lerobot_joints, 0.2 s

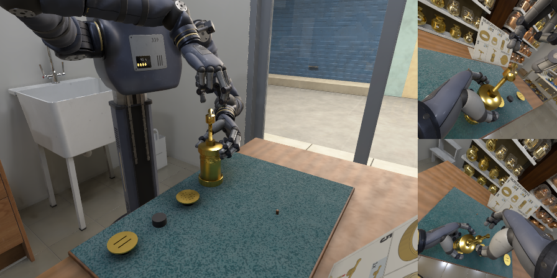R joints 110 26 -100 117 67 -77 87, 488 -13 1046, 2 0 -100, 99 15 1, 52, tips 20 14 125, 24 81 126, 6 81 125, -10 40 66, -21 39 60. L joints 11 27 -38 120 18 -39 88, 485 -13 912, 16 -90 -40, -98 -18 0, 72, tips 13 -4 124, 24 -92 126, 7 -90 126, -10 -43 57, -22 -41 52. Torso joints 680. Camera 1012 -408 1214, -74 55 -39, 60 80 -1
{"right_j1.pos": 110.2, "right_j2.pos": 25.7, "right_j3.pos": -100.0, "right_j4.pos": 117.3, "right_j5.pos": 67.4, "right_j6.pos": -77.0, "right_j7.pos": 87.4, "right_grip.pos": 54, "right_thumb_x.pos": 19.5, "right_thumb_y.pos": 13.9, "right_thumb_z.pos": 124.6, "right_index_x.pos": 23.8, "right_index_y.pos": 80.7, "right_index_z.pos": 125.7, "right_middle_x.pos": 5.9, "right_middle_y.pos": 81.2, "right_middle_z.pos": 125.1, "right_ring_x.pos": -9.6, "right_ring_y.pos": 39.9, "right_ring_z.pos": 66.2, "right_little_x.pos": -21.3, "right_little_y.pos": 38.8, "right_little_z.pos": 59.6, "left_j1.pos": 11.4, "left_j2.pos": 27.5, "left_j3.pos": -38.2, "left_j4.pos": 120.4, "left_j5.pos": 17.9, "left_j6.pos": -38.9, "left_j7.pos": 87.6, "left_grip.pos": 75, "left_thumb_x.pos": 13.4, "left_thumb_y.pos": -4.1, "left_thumb_z.pos": 124.4, "left_index_x.pos": 23.8, "left_index_y.pos": -92.4, "left_index_z.pos": 125.8, "left_middle_x.pos": 6.8, "left_middle_y.pos": -89.6, "left_middle_z.pos": 125.9, "left_ring_x.pos": -10.1, "left_ring_y.pos": -42.7, "left_ring_z.pos": 56.7, "left_little_x.pos": -21.9, "left_little_y.pos": -41.2, "left_little_z.pos": 51.6, "t1.pos": 679.9}

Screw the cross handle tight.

{"right_j1.pos": 112.3, "right_j2.pos": 31.8, "right_j3.pos": -99.3, "right_j4.pos": 122.3, "right_j5.pos": 69.5, "right_j6.pos": -75.4, "right_j7.pos": 82.8, "right_grip.pos": 56, "right_thumb_x.pos": 15.0, "right_thumb_y.pos": 12.3, "right_thumb_z.pos": 124.6, "right_index_x.pos": 23.8, "right_index_y.pos": 80.9, "right_index_z.pos": 125.8, "right_middle_x.pos": 6.0, "right_middle_y.pos": 81.0, "right_middle_z.pos": 125.1, "right_ring_x.pos": -9.7, "right_ring_y.pos": 39.9, "right_ring_z.pos": 66.2, "right_little_x.pos": -20.9, "right_little_y.pos": 38.9, "right_little_z.pos": 58.9, "left_j1.pos": 10.9, "left_j2.pos": 30.0, "left_j3.pos": -37.2, "left_j4.pos": 122.0, "left_j5.pos": 19.6, "left_j6.pos": -38.6, "left_j7.pos": 87.8, "left_grip.pos": 86, "left_thumb_x.pos": 14.1, "left_thumb_y.pos": 2.6, "left_thumb_z.pos": 124.2, "left_index_x.pos": 23.8, "left_index_y.pos": -94.4, "left_index_z.pos": 125.8, "left_middle_x.pos": 6.8, "left_middle_y.pos": -95.3, "left_middle_z.pos": 125.7, "left_ring_x.pos": -10.1, "left_ring_y.pos": -40.7, "left_ring_z.pos": 62.7, "left_little_x.pos": -20.9, "left_little_y.pos": -39.2, "left_little_z.pos": 57.6, "t1.pos": 678.6}
